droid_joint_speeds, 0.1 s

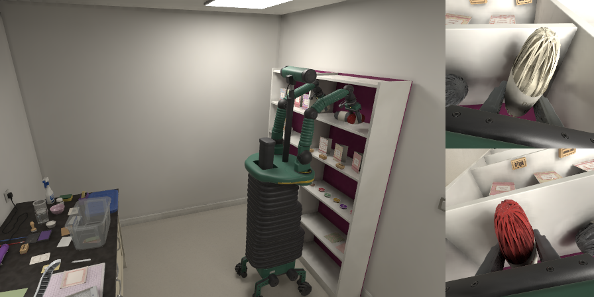R joints 78 -6 68 67 9 86 -7, 479 -207 719, 48 -1 -88, 1 100 0, 49. L joints 45 -3 48 67 -5 80 -10, 500 182 735, 57 8 -82, 17 96 21, 48. Torso joints 877. Base. Camera -1108 -1712 1210, 31 88 -35, 94 -33 1

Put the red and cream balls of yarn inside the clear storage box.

[-0.05, -0.02, -0.03, -0.12, 0.01, 0.24, -0.14, 0.60, -0.04, 0.08, -0.02, -0.20, 0.09, 0.51, 0.12, 0.60, 0.000, 0.000, 0.000, 0.00]
